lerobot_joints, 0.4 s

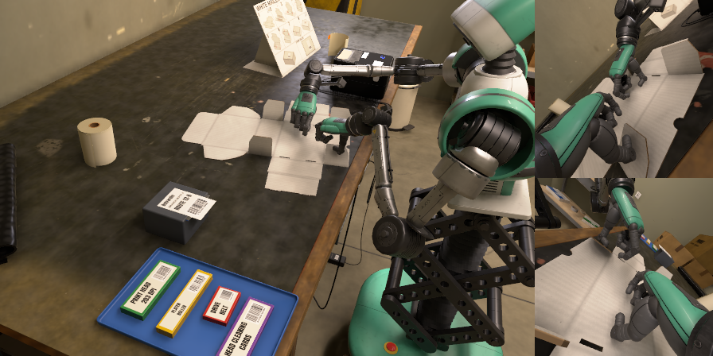R joints 68 39 -62 76 113 -75 -75, 528 -100 5, -3 22 -98, -16 96 22, 24, tips 18 19 106, 17 74 107, 6 43 74, -10 40 66, -21 39 60. L joints 29 20 -49 130 0 -83 37, 437 -21 31, 24 -9 -97, -91 33 -25, 24, tips 16 -20 106, 17 -74 107, 6 -44 74, -10 -40 66, -21 -39 60. Torso joints 223. Base. Camera 205 1149 748, 27 -76 -59, -93 -37 5
{"right_j1.pos": 67.8, "right_j2.pos": 38.8, "right_j3.pos": -61.5, "right_j4.pos": 75.6, "right_j5.pos": 112.7, "right_j6.pos": -74.8, "right_j7.pos": -75.2, "right_grip.pos": 25, "right_thumb_x.pos": 17.8, "right_thumb_y.pos": 19.1, "right_thumb_z.pos": 106.1, "right_index_x.pos": 16.6, "right_index_y.pos": 74.1, "right_index_z.pos": 107.3, "right_middle_x.pos": 6.0, "right_middle_y.pos": 43.0, "right_middle_z.pos": 74.1, "right_ring_x.pos": -9.7, "right_ring_y.pos": 40.3, "right_ring_z.pos": 66.3, "right_little_x.pos": -21.4, "right_little_y.pos": 39.2, "right_little_z.pos": 60.1, "left_j1.pos": 28.9, "left_j2.pos": 20.0, "left_j3.pos": -48.6, "left_j4.pos": 129.6, "left_j5.pos": 0.1, "left_j6.pos": -83.5, "left_j7.pos": 37.3, "left_grip.pos": 25, "left_thumb_x.pos": 16.1, "left_thumb_y.pos": -19.7, "left_thumb_z.pos": 106.0, "left_index_x.pos": 16.6, "left_index_y.pos": -74.3, "left_index_z.pos": 107.2, "left_middle_x.pos": 6.1, "left_middle_y.pos": -43.7, "left_middle_z.pos": 74.5, "left_ring_x.pos": -10.0, "left_ring_y.pos": -39.7, "left_ring_z.pos": 65.8, "left_little_x.pos": -21.0, "left_little_y.pos": -38.9, "left_little_z.pos": 59.7, "t1.pos": 222.9, "forward.pos": 0.0, "left.pos": 0.0, "turn_left.pos": 0.0}

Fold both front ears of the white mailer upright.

{"right_j1.pos": 67.6, "right_j2.pos": 38.9, "right_j3.pos": -61.5, "right_j4.pos": 75.6, "right_j5.pos": 112.9, "right_j6.pos": -74.8, "right_j7.pos": -75.4, "right_grip.pos": 26, "right_thumb_x.pos": 18.7, "right_thumb_y.pos": 18.5, "right_thumb_z.pos": 107.1, "right_index_x.pos": 16.5, "right_index_y.pos": 74.4, "right_index_z.pos": 107.3, "right_middle_x.pos": 6.0, "right_middle_y.pos": 43.8, "right_middle_z.pos": 73.6, "right_ring_x.pos": -9.7, "right_ring_y.pos": 40.5, "right_ring_z.pos": 66.4, "right_little_x.pos": -21.2, "right_little_y.pos": 39.2, "right_little_z.pos": 60.1, "left_j1.pos": 30.1, "left_j2.pos": 18.5, "left_j3.pos": -48.2, "left_j4.pos": 129.3, "left_j5.pos": 0.0, "left_j6.pos": -85.4, "left_j7.pos": 36.5, "left_grip.pos": 25, "left_thumb_x.pos": 16.1, "left_thumb_y.pos": -19.6, "left_thumb_z.pos": 106.2, "left_index_x.pos": 16.5, "left_index_y.pos": -74.3, "left_index_z.pos": 107.8, "left_middle_x.pos": 6.2, "left_middle_y.pos": -43.7, "left_middle_z.pos": 73.8, "left_ring_x.pos": -10.1, "left_ring_y.pos": -39.6, "left_ring_z.pos": 65.6, "left_little_x.pos": -21.0, "left_little_y.pos": -38.9, "left_little_z.pos": 59.2, "t1.pos": 222.8, "forward.pos": 0.0, "left.pos": 0.0, "turn_left.pos": 0.0}
